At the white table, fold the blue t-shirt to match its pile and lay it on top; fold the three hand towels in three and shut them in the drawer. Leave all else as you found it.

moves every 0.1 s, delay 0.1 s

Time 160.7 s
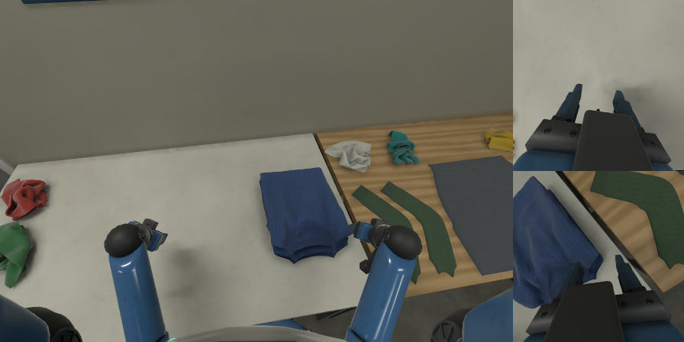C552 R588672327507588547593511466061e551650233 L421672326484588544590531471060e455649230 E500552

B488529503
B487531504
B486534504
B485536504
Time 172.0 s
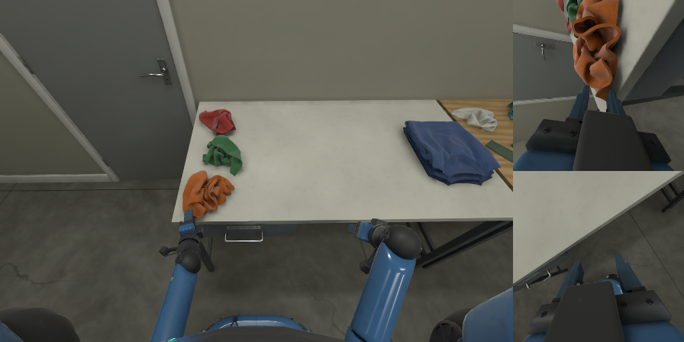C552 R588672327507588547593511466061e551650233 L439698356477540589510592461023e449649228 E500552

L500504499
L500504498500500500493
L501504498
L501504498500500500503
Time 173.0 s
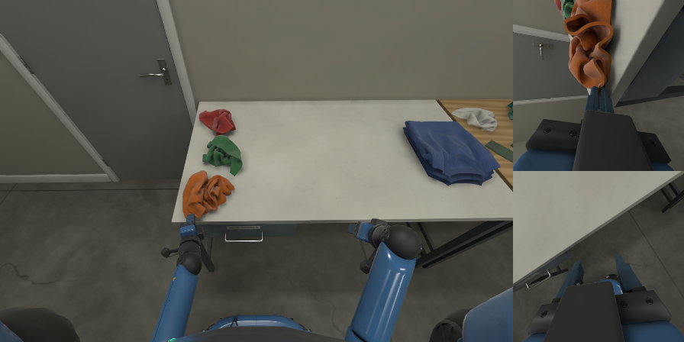C552 R588672327507588547593511466061e551650233 L439701355477540589510592461006e449649228 E500552

hold
hold
hold
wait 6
L500493500499501500500
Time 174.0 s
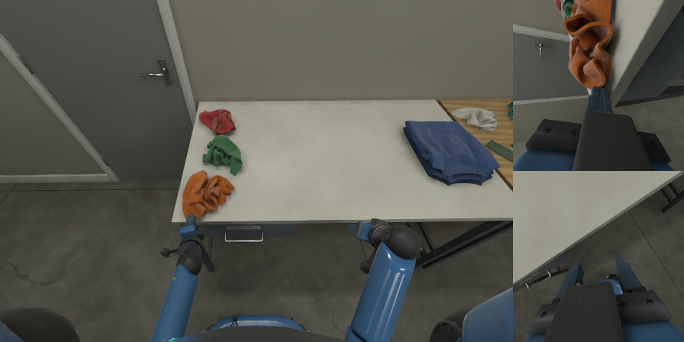C552 R588672327507588547593511466061e551650233 L439701355477540589510592461003e449649228 E500552

L501485501497502500500
L503477503496502499500
L505471504496503499500
L506469504496504499500
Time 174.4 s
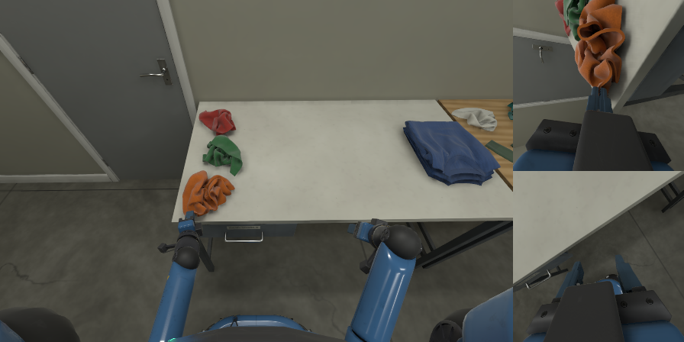C552 R588672327507588547593511466061e551650233 L440691356481545587510589456003e449649226 E500552

L507469505497505500500
L508469506498504500500
L509469506498504500500
L510470507498504499500
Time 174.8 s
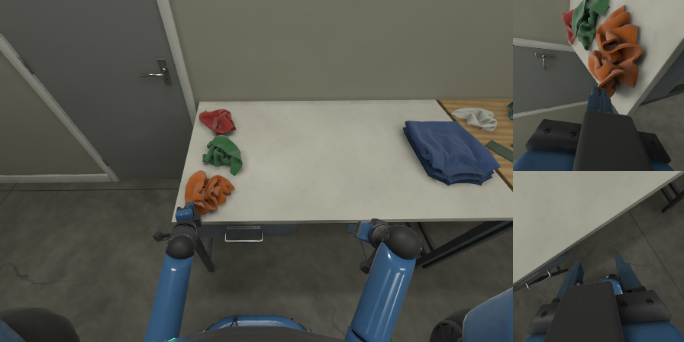C552 R588672327507588547593511466061e551650233 L444678358486549586507587452003e449649228 E500552

L511470508498504499500
L512470508499504500500
L512470508499504500500
L513470508500504500500
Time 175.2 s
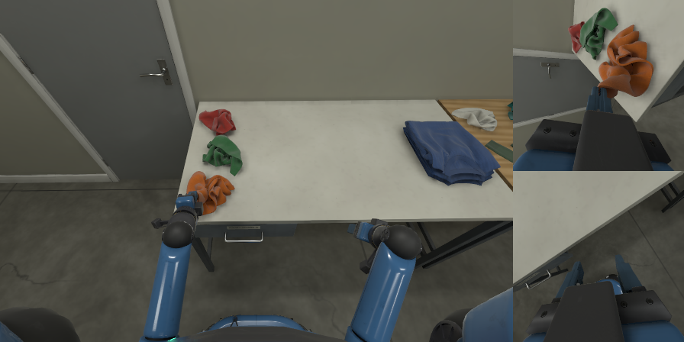C552 R588672327507588547593511466061e551650233 L449664362492550586505586450003e449650233 E500552

L514470508500504500500
L514470507500505500500
L513470507500505500500
L513470507500504500500
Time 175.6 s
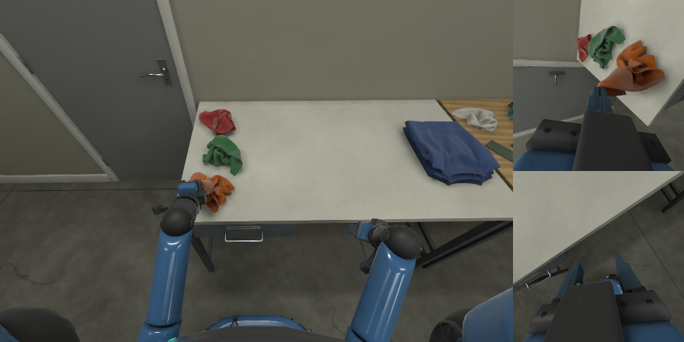C552 R588672327507588547593511466061e551650233 L455651365498550586501586450002e449651240 E500552

L513470506501504500500
L513470505501505500500
L514470505502505500500
L515470506502505500500
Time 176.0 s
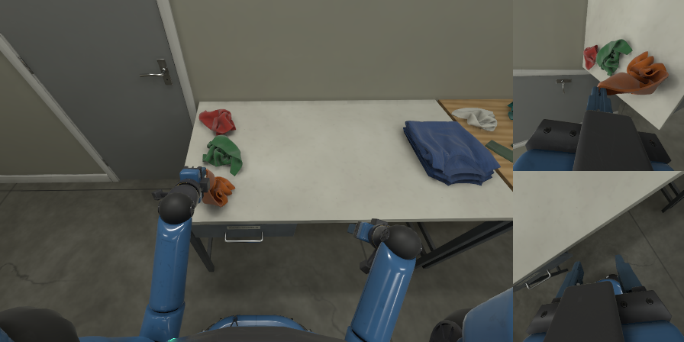C552 R588672327507588547593511466061e551650233 L461638367503549587498587451002e450651248 E500552

L514469506503505500500
L514469505503506500500
L515470505503506499500
L515470505503506499500
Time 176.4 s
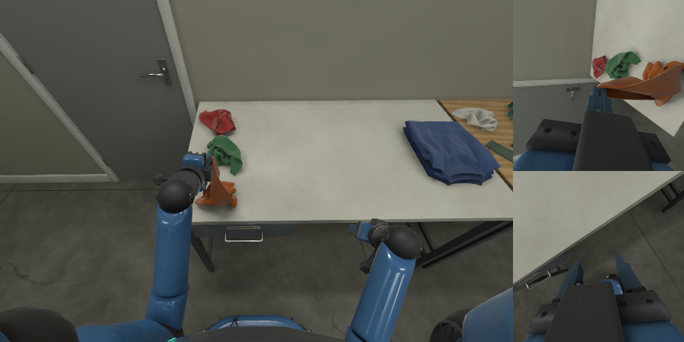C552 R588672327507588547593511466061e551650233 L467625370511545588494589455002e452650258 E500552

L515469504504506500500
L515469504504506499500
L514468503504506499500
L514468503504506499500
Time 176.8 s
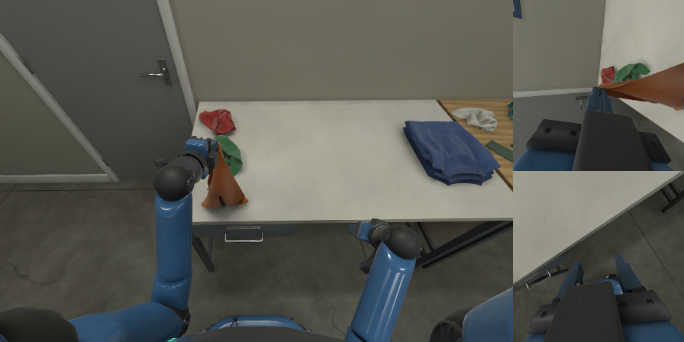C552 R588672327507588547593511466061e551650233 L473611372519540589491592461002e454648268 E500552

L514469503504505499500
L513469502504505499500
L513468501504506499500
L513468501504506498500
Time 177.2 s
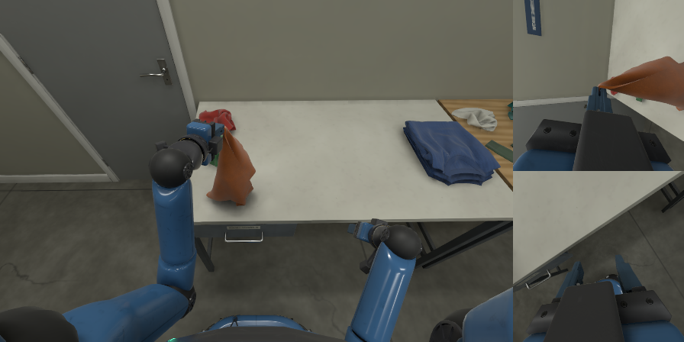C552 R588672327507588547593511466061e551650233 L479597373527535590489594467002e456645279 E500552

L513468502504506498500
L513468502504506499500
L513469501504505499500
L513468500504505498500
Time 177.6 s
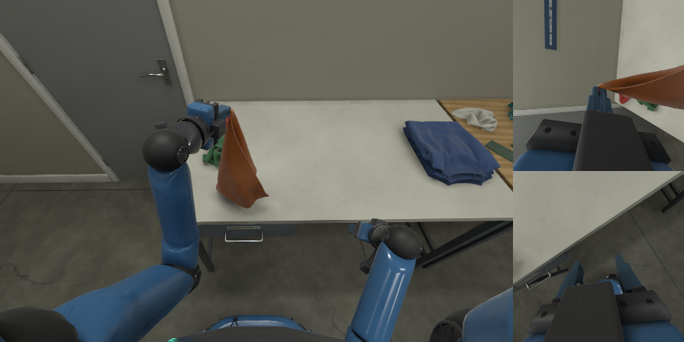C552 R588672327507588547593511466061e551650233 L485583373536529589489596473002e458639289 E500552

L512468500504506498500
L511471500504506498500
L509475500504504498500
L506480500503503499500
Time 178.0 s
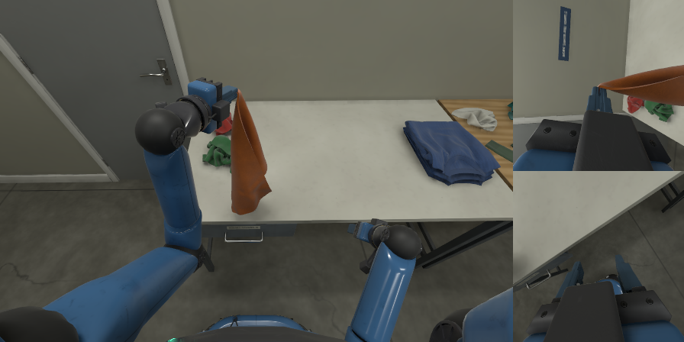C552 R588672327507588547593511466061e551650233 L490571373543523587490597480002e460634299 E500552

L505486500502503499500
L502493500
hold
hold
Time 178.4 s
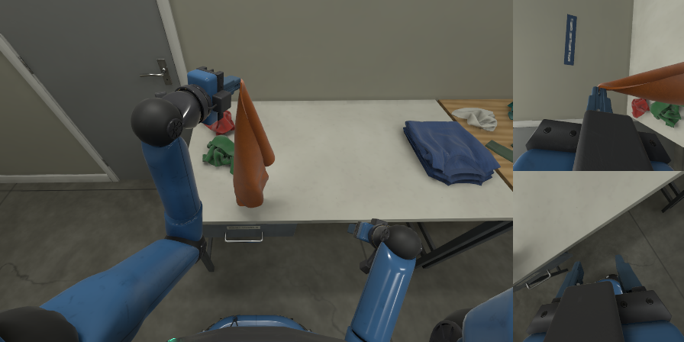C552 R588672327507588547593511466061e551650233 L491567374545521587490598481002e461632301 E500552

hold
hold
hold
hold
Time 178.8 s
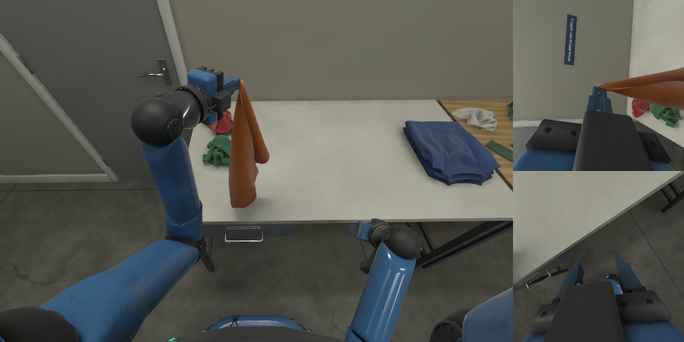C552 R588672327507588547593511466061e551650233 L491567374545521587490598481002e461632301 E500552

hold
hold
hold
hold
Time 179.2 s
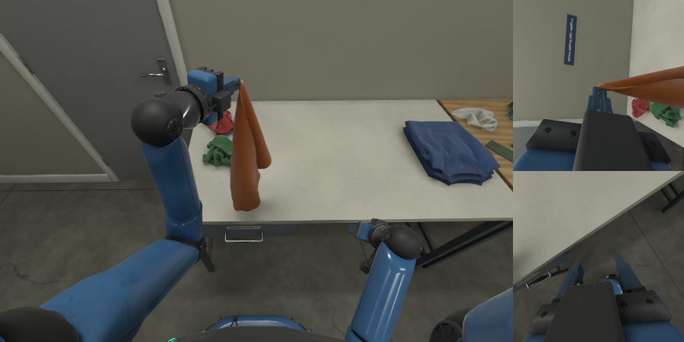C552 R588672327507588547593511466061e551650233 L491567374545521587490598481002e461632301 E500552

hold
hold
hold
hold
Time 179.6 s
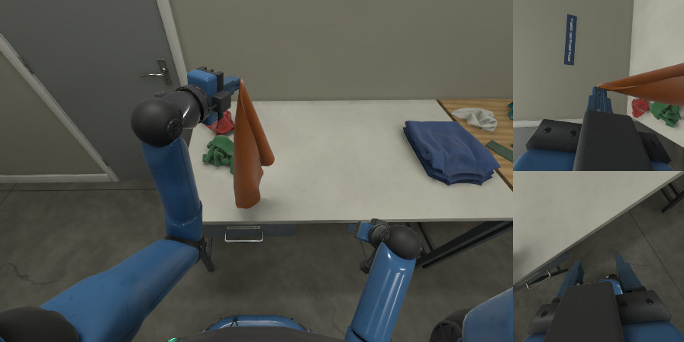C552 R588672327507588547593511466061e551650233 L491567374545521587490598481002e461632301 E500552

hold
hold
hold
hold
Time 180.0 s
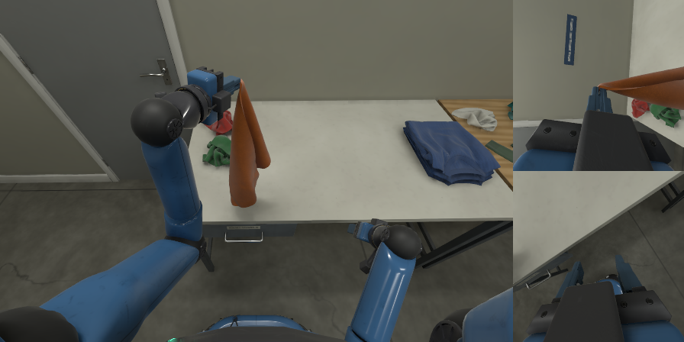C552 R588672327507588547593511466061e551650233 L491567374545521587490598481002e461632301 E500552

hold
hold
hold
hold
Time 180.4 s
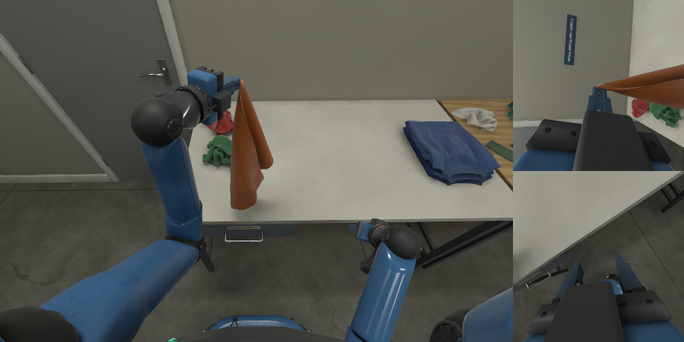C552 R588672327507588547593511466061e551650233 L491567374545521587490598481002e461632301 E500552

hold
hold
hold
hold
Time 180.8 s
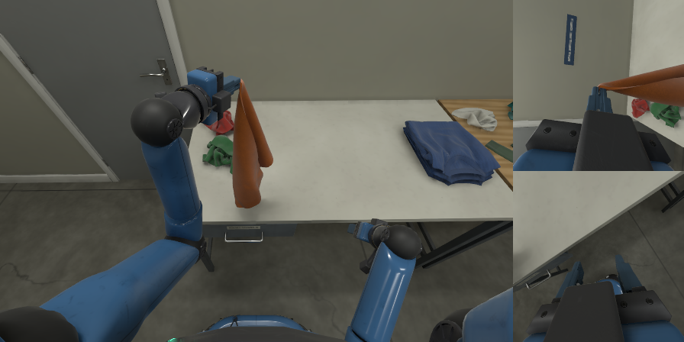C552 R588672327507588547593511466061e551650233 L491567374545521587490598481002e461632301 E500552

hold
hold
hold
hold
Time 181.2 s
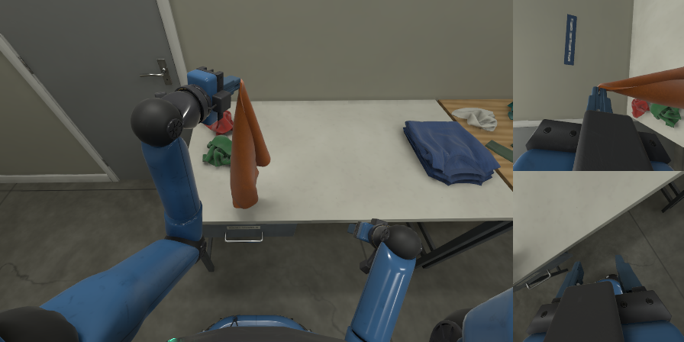C552 R588672327507588547593511466061e551650233 L491567374545521587490598481002e461632301 E500552

hold
hold
hold
hold
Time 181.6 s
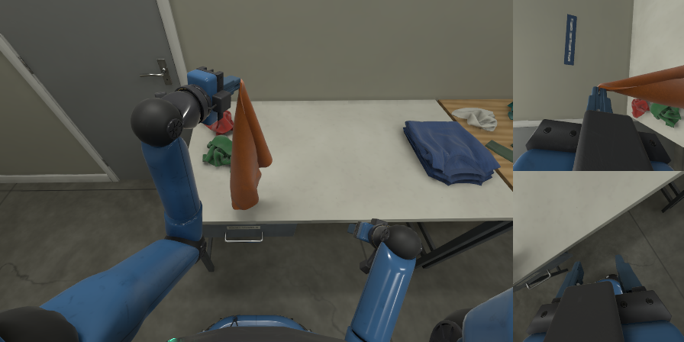C552 R588672327507588547593511466061e551650233 L491567374545521587490598481002e461632301 E500552

hold
hold
hold
hold
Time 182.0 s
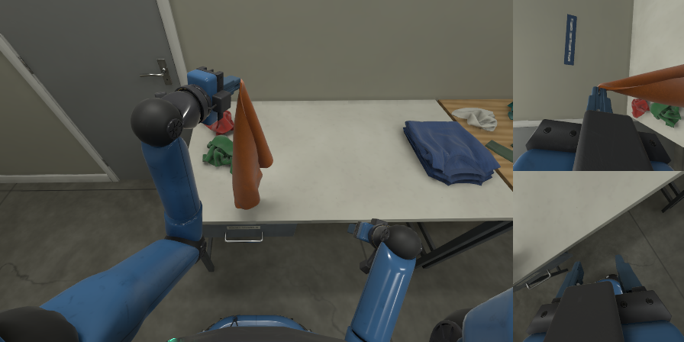C552 R588672327507588547593511466061e551650233 L491567374545521587490598481002e461632301 E500552

hold
hold
hold
hold
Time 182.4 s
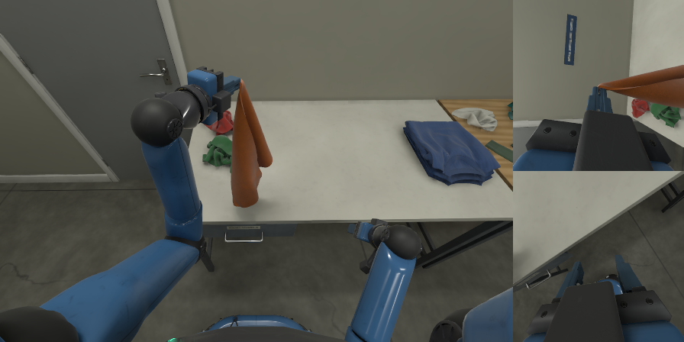C552 R588672327507588547593511466061e551650233 L491567374545521587490598481002e461632301 E500552

hold
hold
hold
hold
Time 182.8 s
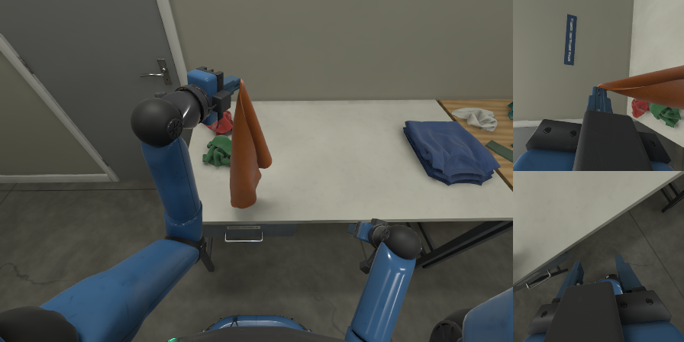C552 R588672327507588547593511466061e551650233 L491567374545521587490598481002e461632301 E500552

hold
hold
hold
hold
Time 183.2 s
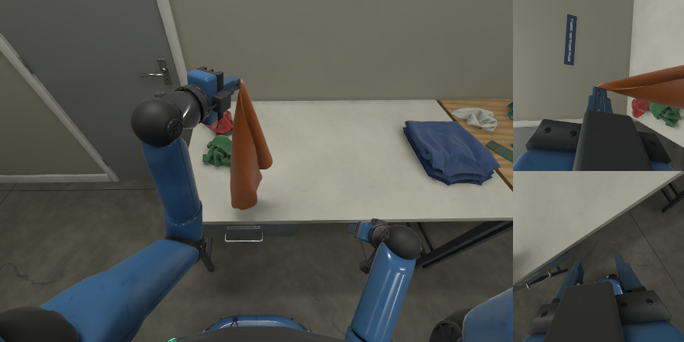C552 R588672327507588547593511466061e551650233 L491567374545521587490598481002e461632301 E500552

R498498506502497500497
R495497514505494499500
R492496521508490499500
R490495526510487499500
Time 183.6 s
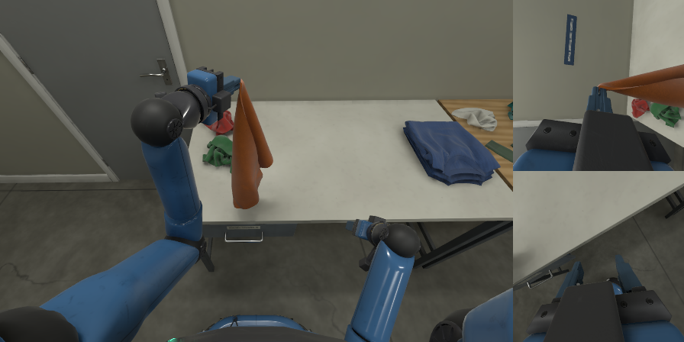C552 R586671333503585553596512475058e552650234 L491567374545521587490598481002e461632301 E500552

R490494527511486500497
R490494527511487500495
R489494525511487500500
R488494523511487500500
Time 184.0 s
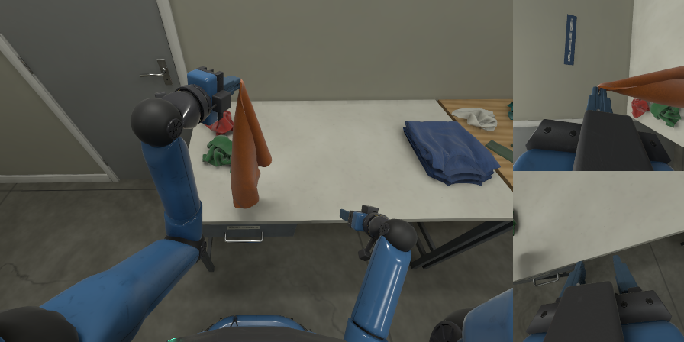C552 R581669344491575565599514498053e554650238 L491567374545521587490598481002e461632301 E500552

R489493521511487501500
R489494518510487501497
R489495515510487501500
R489495513509487502500
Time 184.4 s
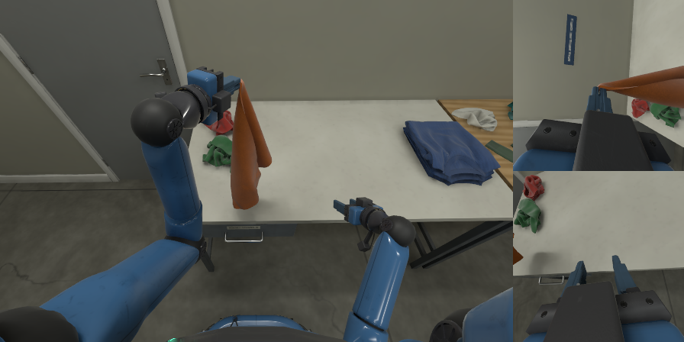C552 R576666353476564573597513520050e555651242 L491567374545521587490598481002e461632301 E500552

R489494511509488502500
R488495510509488502500
R488495509509487503500
R488494508509487504497
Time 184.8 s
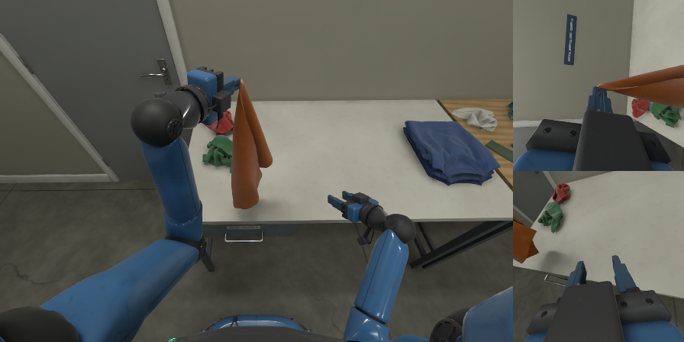C552 R571664358460553575591513540050e557651245 L491567374545521587490598481002e461632301 E500552

R488495508508487504500
R488495508508487504500
R488495506509487504500
R489495505509487504500
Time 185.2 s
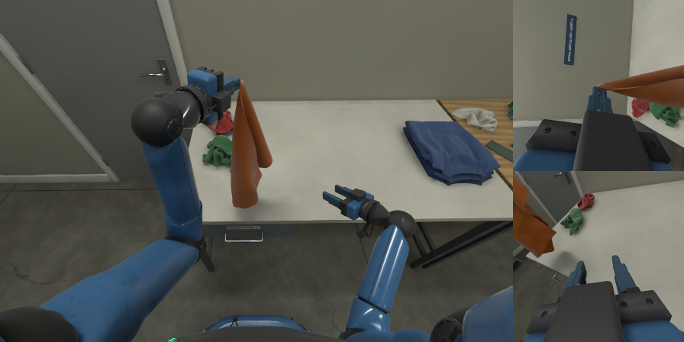C552 R566662361442540571580512558047e560651251 L491567374545521587490598481002e460632301 E500552

R489495505509487505500 L500499499
R488495504509487505500
R488495503509487506500
R488495503509486506500
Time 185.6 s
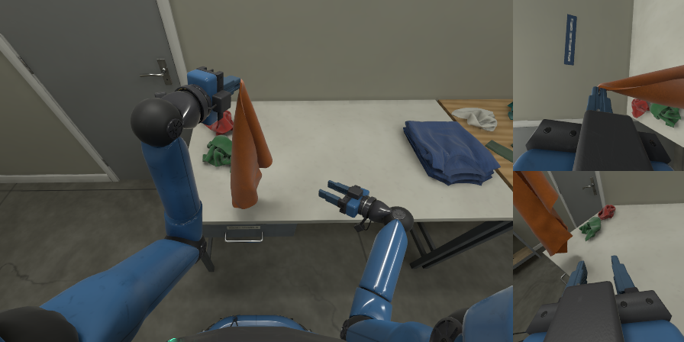C552 R561660363426525563566508575047e564650257 L491567373545521587490598481002e461632301 E500552

R489495502509486506497
R489495500509486506500
R490495499508487506500
R492496498506489506500
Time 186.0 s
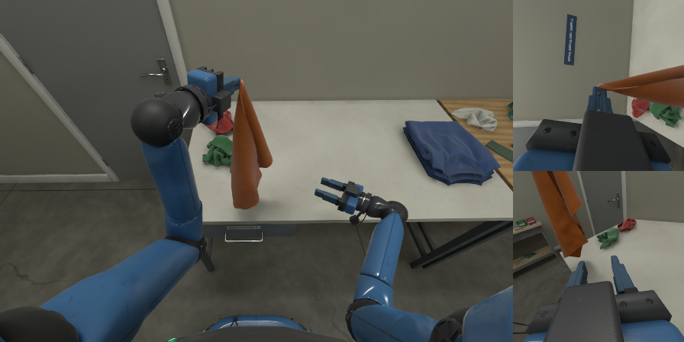C552 R556658363413510548549502587044e568648265 L491567373545521587490598481002e461632301 E500552

R494497498505492504500
R496498499504494503500
R497499499
R499499499
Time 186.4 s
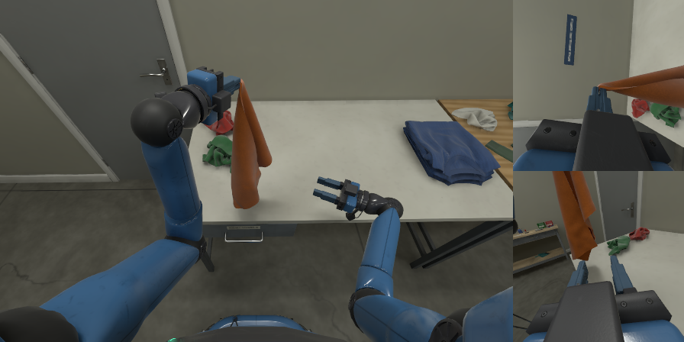C552 R554657363408503540540500592044e570647269 L491567373545521587490598481002e461632301 E500552

hold
hold
R500499500 L500500500498499497500
R499498500 L500500500496498493500
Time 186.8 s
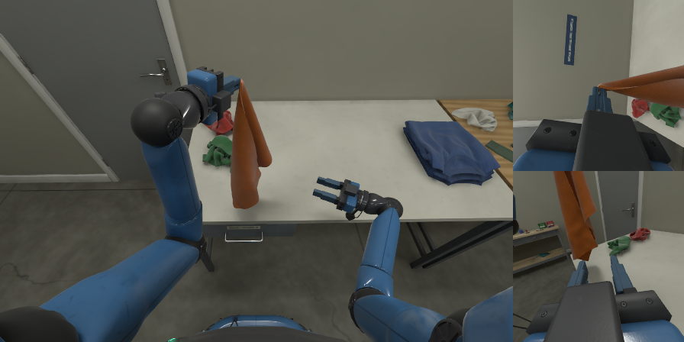C552 R554657363409503540540500592044e570647269 L491567374545521587492598480002e461632301 E500552

R499496499 L500499500494497489500
R499495498500501500500 L500499500493496485500
R499495498 L500500499492496484500
R499496499500501500500 L500500499492496484500
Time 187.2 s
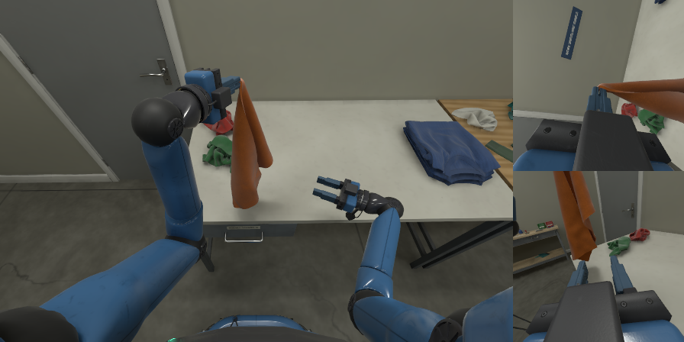C552 R554655362409503541541500591044e569648268 L491567374545521587513595470002e461632301 E500552

R499495499500501500500 L500499500492496485500
R498495499500501500500 L500500500492496485500
R498496498500501500500 L500500500492496485500
R499496498500501500500 L500500500492496485500
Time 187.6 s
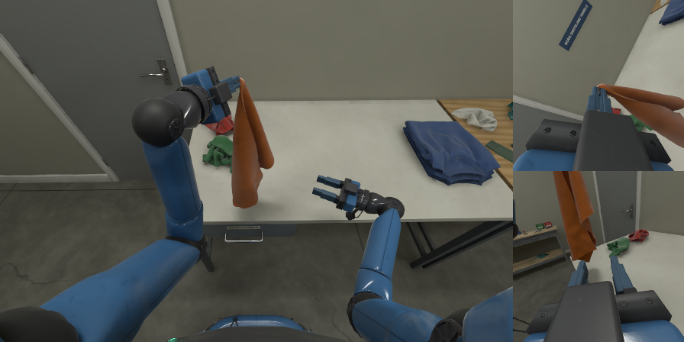C552 R553653362410504542542500591044e568648266 L491567374545521587536584461002e461632301 E500552

R499495498500502500500 L500499499492496485500
R499495498 L500499499492497485500
R498496498 L500499499493497485500
R498496499500501500500 L500500500493497486500
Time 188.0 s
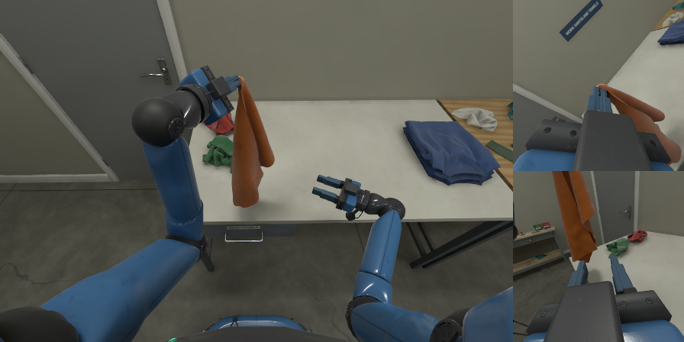C552 R552651361410504544544500590044e567649265 L491567374545521587556569454002e461631301 E500552

R498496499 L500500500493497486500
R498496498500501500500 L500499500493497486500
R498495498500501500500 L500499500493497486500
R499495498500501500500 L500499499493497486500
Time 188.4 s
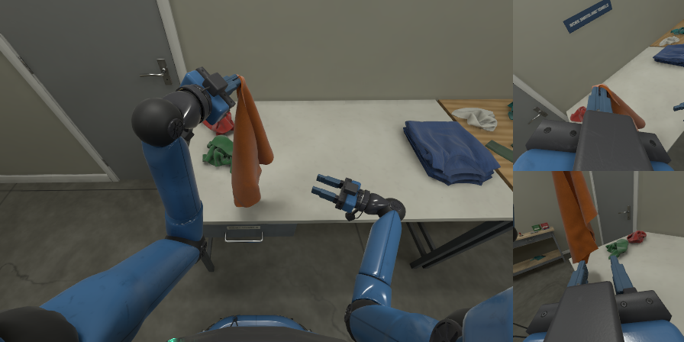C552 R551650360411504546546500589044e566649263 L492567374545521587571549451002e461632301 E500552

R499496497500501500500 L500500499493497485500
R498496497500502501500 L500500500492497485500
R497496498 L500500500492497485500
R498496498500501500500 L500499499492496485500
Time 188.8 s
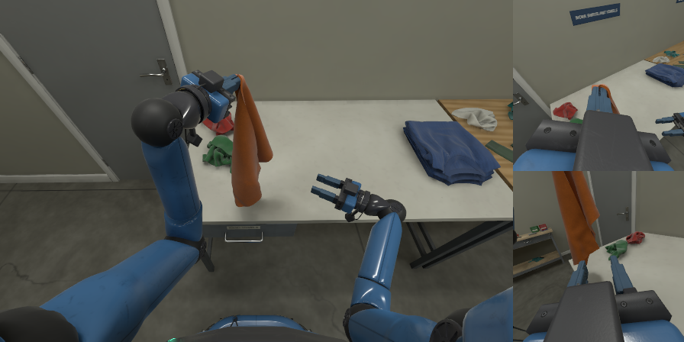C552 R551648359412503548548500588044e565650261 L492567374546521586583526450002e460632301 E500552

R498496498 L500500499492496485500
R498496497500501500500 L500499500492497485500
R497496497500501500500 L500499500492497485500
R497496497500501500500 L500500500491496485500
